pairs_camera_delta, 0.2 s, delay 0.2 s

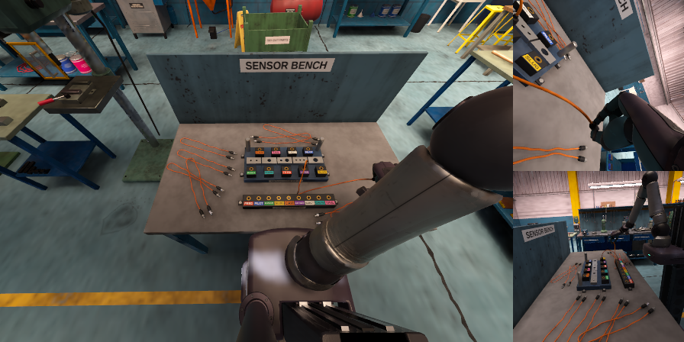R 479 30 683, 39 34 86, 2 -93 36, 2, tips 13 36 125, 16 59 126, 7 46 63, -11 43 56, -22 42 51. Base. Head 0 57. Camera 763, 0 -54 -84

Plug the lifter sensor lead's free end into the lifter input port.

position x=-91 y=-5 z=-46 rotation rx=+3.8 ry=-19.6 rz=+6.5 grip=-2 thumb thumb_x=+4 thumb_y=+20 thumb_z=-6 index index_x=+3 index_y=-19 index_z=-7 middle middle_x=+0 middle_y=-1 middle_z=+1 ring ring_x=+0 ring_y=-1 ring_z=+0 little little_x=+1 little_y=+0 little_z=+1 | base forward=+0 left=+0 turn_left=+0.0
